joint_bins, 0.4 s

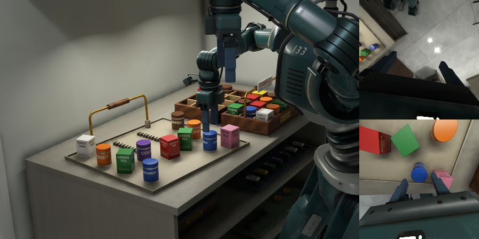R joints 50 77 -61 134 -103 88 84, 308 -292 98, 0 1 -100, -48 -88 0, 60. L joints 148 57 -107 106 -51 111 -128, 334 269 437, 0 0 -100, 0 100 0, 110. Torso joints 433. Base. Camera 505 1489 776, -5 -94 -35, -100 7 -3

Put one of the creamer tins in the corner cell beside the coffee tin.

126 125 108 122 112 113 128 145 128 128 128 128 128 128 128 255 128 128 128 128
